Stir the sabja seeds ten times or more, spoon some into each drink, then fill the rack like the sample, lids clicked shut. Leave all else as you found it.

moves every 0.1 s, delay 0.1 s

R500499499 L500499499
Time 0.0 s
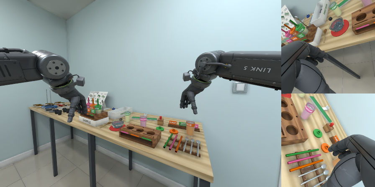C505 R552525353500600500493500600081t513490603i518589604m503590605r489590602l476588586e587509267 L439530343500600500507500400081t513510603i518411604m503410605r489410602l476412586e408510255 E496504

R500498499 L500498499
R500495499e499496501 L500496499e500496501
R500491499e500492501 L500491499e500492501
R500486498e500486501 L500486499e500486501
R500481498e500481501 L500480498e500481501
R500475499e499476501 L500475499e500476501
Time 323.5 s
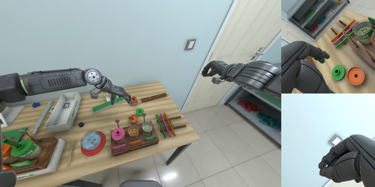C543 R581565354499585552500448585000t513536604i520543605m505542605r492534551l482533546e624547251 L472601337500600500402500482080t512507604i520414605m505414605r492466556l482467550e390543283 E500543

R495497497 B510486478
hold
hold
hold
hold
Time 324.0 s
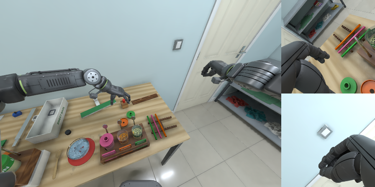C543 R581564354500585553499447585000t513536604i520543605m505542605r492534551l482533546e629547252 L472601338501600500402501482080t512507604i520414605m505414605r492466556l482467550e395543288 E500543

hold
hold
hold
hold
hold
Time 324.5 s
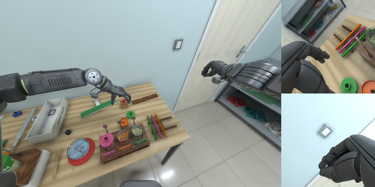C543 R581565354500585552500448585000t513536604i520543605m505542605r492534551l482533546e627547251 L472601338500600500402500482080t512507604i520414605m505414605r492466556l482467550e394543288 E500543

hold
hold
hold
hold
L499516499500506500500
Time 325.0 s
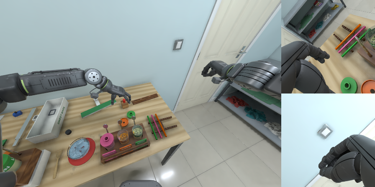C543 R581565354500585552500448585000t513536604i520543605m505542605r492534551l482533546e628547251 L472601338500600500402500482080t512507604i520414605m505414605r492466556l482467550e394543288 E500543

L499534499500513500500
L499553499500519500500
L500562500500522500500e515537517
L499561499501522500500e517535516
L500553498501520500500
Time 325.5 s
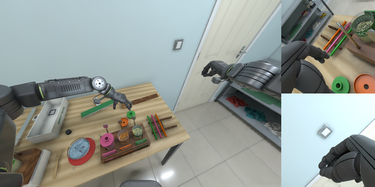C543 R581565354500585552500448585000t513536604i520543605m505542605r492534551l482533546e628547251 L472617338500600499400500502080t512507604i520414605m505414605r492466556l482467550e397552291 E500543

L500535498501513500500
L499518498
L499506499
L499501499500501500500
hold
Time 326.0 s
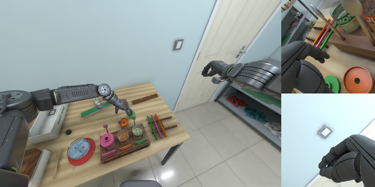C543 R581565354500585552500448585000t513536604i520543605m505542605r492534551l482533546e628547251 L472628338500600500401500516080t512507604i520414605m505414605r492466556l482467550e401560295 E500543

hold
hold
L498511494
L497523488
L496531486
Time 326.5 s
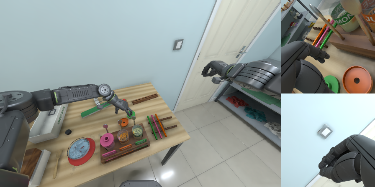C543 R581565354500585552500448585000t513536604i520543605m505542605r492534551l482533546e628547251 L472630338500600500401500517080t512507604i520414605m505414605r492466556l482467550e401560295 E500543

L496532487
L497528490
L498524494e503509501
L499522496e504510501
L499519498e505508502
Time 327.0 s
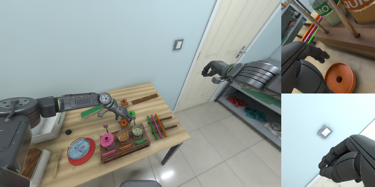C543 R581565354500585552500448585000t513536604i520543605m505542605r492534551l482533546e628546251 L471642334500600500401500517080t512507604i520414605m505414605r492466556l482467550e400566293 E500543

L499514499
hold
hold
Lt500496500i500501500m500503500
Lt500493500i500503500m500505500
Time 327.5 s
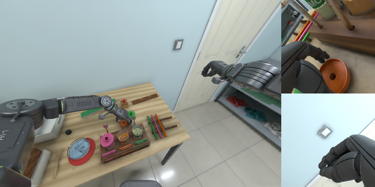C543 R581565354500585552500448585000t513536604i520543605m505542605r492534551l482533546e628547251 L471646334500600500401500517080t512507604i520414605m505414605r492466556l482467550e402569294 E500543

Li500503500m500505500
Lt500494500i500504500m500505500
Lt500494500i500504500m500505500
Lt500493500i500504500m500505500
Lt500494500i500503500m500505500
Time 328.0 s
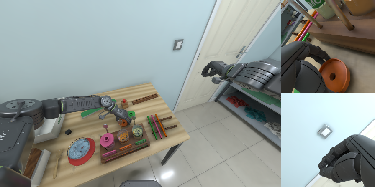C543 R581565354500585552500448585000t513536604i520543605m505542605r492534551l482533546e628547251 L471646334500600500401500517062t512497604i520421606m505423605r492466556l482467550e402569294 E500543

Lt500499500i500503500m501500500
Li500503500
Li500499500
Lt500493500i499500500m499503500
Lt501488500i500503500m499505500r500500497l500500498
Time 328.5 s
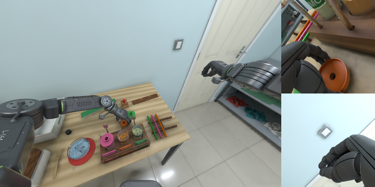C543 R581565354500585552500448585000t513536604i520543605m505542605r492534551l482533546e628547251 L471646334500600500401500517061t513496604i520422606m506423605r492466556l482467550e402569294 E500543

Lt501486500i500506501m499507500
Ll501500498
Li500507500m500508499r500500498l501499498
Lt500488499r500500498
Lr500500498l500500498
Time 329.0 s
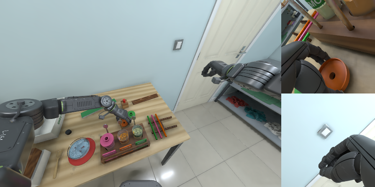C543 R581565354500585552500448585000t513536604i520543605m505542605r492534551l482533546e628547251 L471646334500600500401500517058t513494605i520423606m505423605r492466552l483466547e402569294 E500543

hold
Lt500487499i499505500r500500498l500500498
R496500497500498503500t500502499i499501500m500500499 L499493499
R491501495499495508500t500492500i501509501m501509500r500500502l500500501 L499483499
R485502492497491513500t500482500i502517501m500518501r500499504l500500502 L501472500501500499500r500499498l500499499
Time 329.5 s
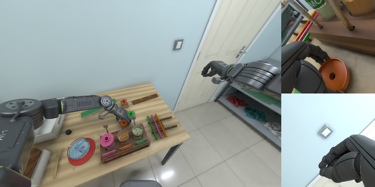C543 R581565354498585552500448585000t513536604i520544605m505543605r492534551l482533546e628547251 L471645334500600500401500517058t513494604i520424605m505424605r492466549l482466544e402568294 E500543

R481503490496488517500t500479500i500519500m500520500l500500502 L503465501502500498500
R479504489496487519500t500485500r500500502 L506461503505501494500
R478504489496486520500r500500501l500500501 L512457507509503490500e491490494
R477505489496486521500l500500501 L516455510512504485500e491493493
R477505489496486521500 L519452512515505483500m501507500r499499499l500500499
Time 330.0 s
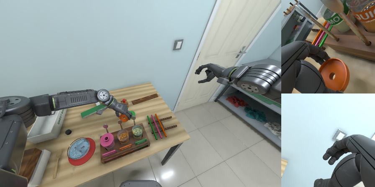C543 R571567350467584544497453588037t513514604i520565605m505564605r492534555l482533549e629550248 L474629336509599508402507519058t513494604i520424605m505424605r492465548l482465544e397563292 E500543

R477505489496486521500l501500501 L520452512515505481500
R477506489496485521500 L520452512516506481500
R476506489496485521500 L521453509516506481500
R476505489496486521500 L521453504516505481500e495505495
R476506489495486521500 L521453498516505481500e493505493
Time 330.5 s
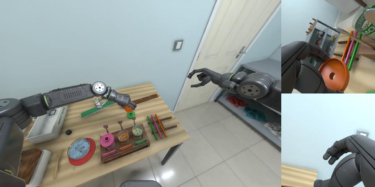C543 R562570346440573531492456590038t513514604i520565605m505564605r492533555l482533550e629551247 L483613341532591525408525529058t512494604i520423605m506423605r491464547l482465543e395564289 E500543

R476506489495486521500 L521453490516505481500e493507492
R478505491496487520500 L519456485515505482500e492506491
R480504492497489518500 L517461480513505484500e493508491
R482503492497490516500e498512511 L515467478511504486500e493506491
R483503493498491514500e498517510 L514470477510504487500
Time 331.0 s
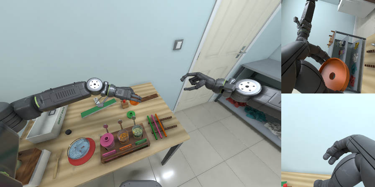C543 R552571342417554513487459590038t513514604i520565605m505564605r492533555l482533550e628554251 L492593337556573540418539542058t512494604i520423605m506423605r491464547l482465543e391565285 E500543

R484503493498491513500e497525509 L513472476509503488500
R485503493498492512500e496530508 L512474476509503489500
R486504493497492512500e496532507 L512475476509503490500
R484504493497491514500e494537508 L514471473510504488500
R481506492496489517500e490546510 L517464468512505485500
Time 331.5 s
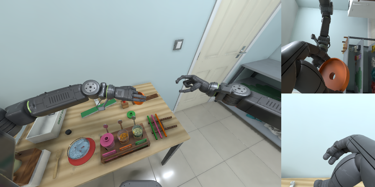C543 R546572339409541502484460590038t513514604i520565605m505564605r492533555l482533550e627562253 L497583329566559546426544550058t512494604i520423605m506423605r491464547l482465543e389567283 E500543

R478507491496488519500e485553512 L518463466513505484500e501519496
R477508490496487520500e481556511 L517465468512505485500e503521498
R476508490496487521500e477556511 L512475476509503489500e504518499
R475507490496486521500e473556511 L506485486e503512500
R474508490496486521500e468557510
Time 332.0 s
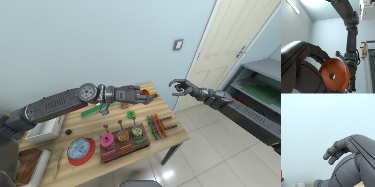C543 R537574335403516484478460589038t513514604i520565605m505564605r492533555l482533550e622581258 L504569318578539549437548561058t512494604i520423605m506423605r491464547l482465543e389572281 E500543

R474507490496486521500e462558509
R473508489496486521500e457557507
R473508489495486521500e452555506
R473508489495486521500e447552505
R473508489496486520500e443548503
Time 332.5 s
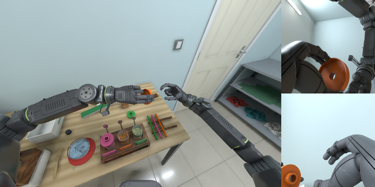C543 R527576331407487465473458587038t513514604i520565605m505564605r492533555l482533550e607603261 L504568317579537549438549562058t512494604i520423605m506423605r491464547l482465543e390574281 E500543

R474507490496487519500e443542502
R477506491497488517500e447534501
R483504493497491513500e461523501
Re477512501
hold
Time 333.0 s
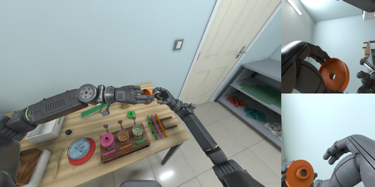C543 R518578327421463451469456584038t513514604i520565605m505564605r492533555l482533550e585620261 L505568317579537549438549562058t512494604i520423605m506423605r491464547l482465543e390574281 E500543

hold
hold
hold
hold
hold
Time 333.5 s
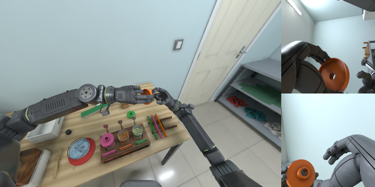C543 R518578327421462451469456584038t513514604i520565605m505564605r492533555l482533550e584621261 L505568317579537549438549562058t512494604i520423605m506423605r491464547l482465543e390574281 E500543

L501500498
hold
hold
L501499499
hold
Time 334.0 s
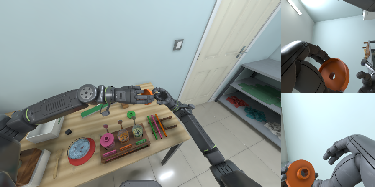C543 R518578327421462451469456584038t513514604i520565605m505564605r492533555l482533550e584621261 L505568317579537549438549562058t512494604i520423605m506423605r491464547l482465543e390574281 E500543

hold
hold
R493490491e493505496
R486481483e487509492
R482478480e482511491
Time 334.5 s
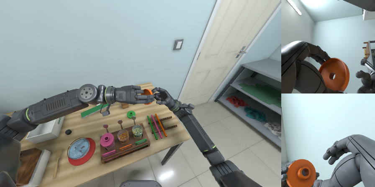C543 R517577326421463451469456584038t513514604i520565605m505564605r492533555l482533550e584621261 L505568317579537549438549562058t512494604i520423605m506423605r491464547l482465543e390574281 E500543

R482481482
R483486486
R485490488
R489493492
hold
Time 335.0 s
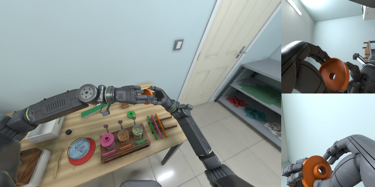C543 R510571320421463451469456584038t513514604i520565605m505564605r492533555l482533550e579624258 L505568317579537549438549562058t512494604i520423605m506423605r491464547l482465543e390574281 E500543

R498498497
Rt500503500i500498500m500498500
Rt500505500i500495500m500496500
Rt500505500m500496500
Rt500504500i500496500m500496500
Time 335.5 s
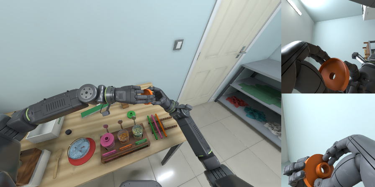C543 R509570319421462451469456584032t513517604i520562605m505561605r492533555l482533550e579624258 L505568317579537549438549562058t512494604i520423605m506423605r491464547l482465543e390574281 E500543

Rt500504500i500496500m500496500
Rt500504500i500496500m500496500
Rt500504500i500496500m500496500
Rt500504500i500495500m500496500
Rt500504500m500496500
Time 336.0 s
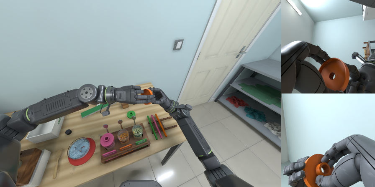C543 R509570319421462451469456584021t513522605i520556605m505555605r492533555l482533550e579624258 L505568317579537549438549562058t512494604i520423605m506423605r491464547l482465543e390574281 E500543

Rt499500500i499500500m500495500
Rt500505498i499498499m500499499
Rt501511497i499495499m500497498r500500498l500500498
Ri500495499
Rm500496499r500500497l500500498
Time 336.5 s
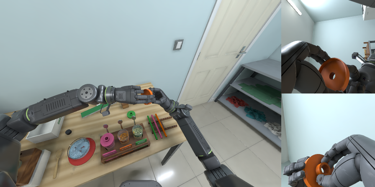C543 R509570319421462451469456584018t513524604i520555605m505554605r492533554l482533549e579624258 L505568317579537549438549562058t513494604i520423605m506423605r491464547l482465543e390574281 E500543

Ri499494498m500495498l500500498
Rr500500498
Rr500500498l501500498
hold
Rr500500498l500500498
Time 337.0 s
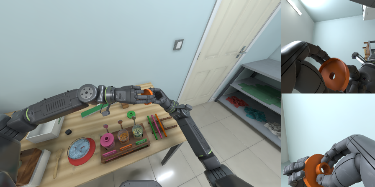C543 R509570319421462451469456584017t513524604i520554605m506554605r492533551l483533546e579624258 L505568317579537549438549562058t513494604i520423605m506423605r491464547l482465543e390574281 E500543

Lt500494500i500503501m500504500
Lt501500500i500501500m500501500
Rr500501498l500501499 Lt500501500i500499500m500499500
Lt500501500i500498500m500498500
Lt500502500i500498500m500498500
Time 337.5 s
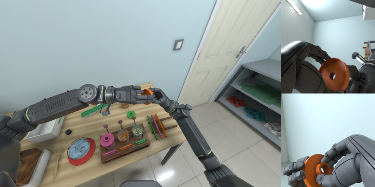C543 R509570319421462451469456584017t513524604i520554605m506554605r492534548l482534544e579624258 L505568317579537549438549562061t513496604i520422605m506422605r491464547l482465543e390574281 E500543

Lt500503500i500497500m500497500
Lt500510500i500493500m500492500r500500502l500500502
Rr499501499l500501499 Lt500511500i500493500m500491500r500501503l500501503
Lm499495500r500501506l501502505
Lm499499500r500501505
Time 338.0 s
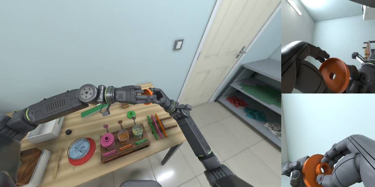C543 R509570319421462451469456584017t513524604i520554605m506553605r491535547l482535543e579624258 L505568317579537549438549562081t513507604i520413605m506412606r491465550l482466546e390574281 E500543

Lr500500503l500500503
Ri500495499r500501500 Lr500500502l500500501
L496497495l500500501
L487493490
L478489485r500500501l501500501
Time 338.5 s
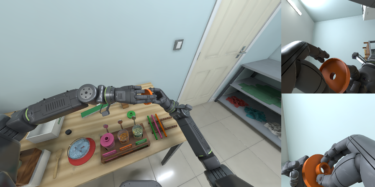C543 R509570319421462451469456584017t513524604i520554605m506553605r491536547l482535543e579624258 L504568316579537549438549562081t513508604i520413605m505413606r491466554l482467549e390574281 E500543

L472487482
L471486480
L472486481e483500471
L478489485e487502476
L487493490
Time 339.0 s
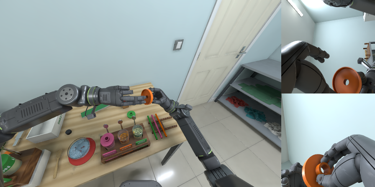C543 R509570319421463451469456584017t513524604i520554605m506553605r491536547l482535543e579624258 L494563310579537550438549562081t513508604i520413605m505413606r491466555l482467550e383572271 E500543

hold
hold
hold
hold
R504498505501502494500 L492490500498497499500e496499493
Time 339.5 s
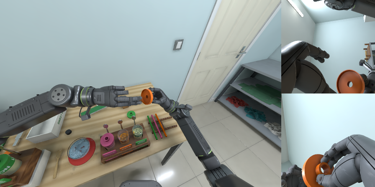C543 R509570319421462451469456584017t513524604i520554605m506553605r491536547l482535543e579624258 L491562308579537549438549562081t513508604i520413605m505413606r491466555l482467550e381572267 E500543

R507498513502505488500 L483480501496493498500e492496485
R511497520503507482500 L475468506492488496500e487489478
R513497524503508479500 L473462511490484495500e486480477
R514496526504508477500 L472463515489481495500e486475476
R514496527504509476500t502510497m499496499 L472468517488480494500e488472475
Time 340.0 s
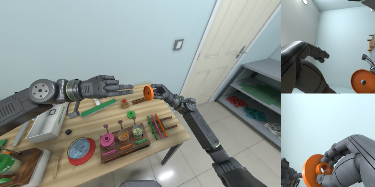C543 R512570326412480456467460585017t513524604i520554605m506553605r491536547l482535543e587619263 L483552311573539556433556549081t513508604i520413605m505413606r491466555l482467550e377569261 E500543

R514496527504509476500 L472477517488479494500e489474473
R514496527504509476500t502511497i499494498 L472485518488479494500
R514496527504509476500t502513497i499492498m500495498 L471492518488479494500
R513495527504509476500t501514496m500494498 L471495518488480494500
R513496527504509476500 L471498518487480494500
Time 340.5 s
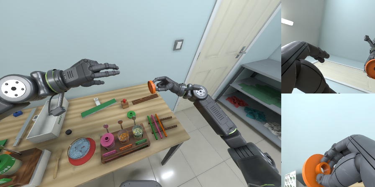C543 R517570339407515468464467587017t514524604i521554606m505553605r491536547l482535543e602600274 L470545320557545569428568515081t513508604i520413605m505413606r491466555l482467550e373558249 E500543

R513496526504509476500i498492497 L471498518488480494500
R512496526504509475500 L471498518488480494500
R512496527504509475500 L470498518488479494500
R512496527504509476500 L470498518487479494500
R512496527504509476500 L470498519487479494500
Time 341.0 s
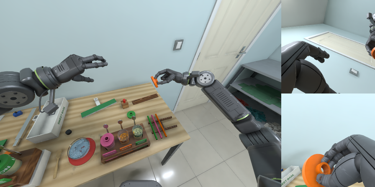C543 R522570351414547480465474590017t513524604i520554605m505553605r491536547l482535543e606585281 L458545328541554574434573483081t513508604i520413605m505413606r491466555l482467550e372554242 E500543

R511496526504509476500 L470497519488479494500
R511496527504509476500 L470497520488479494500
R511497527504509476500 L470497519488478494500
R511497527504509476500 L471497519488479494500
R510497526504509476500 L471498519488479494500
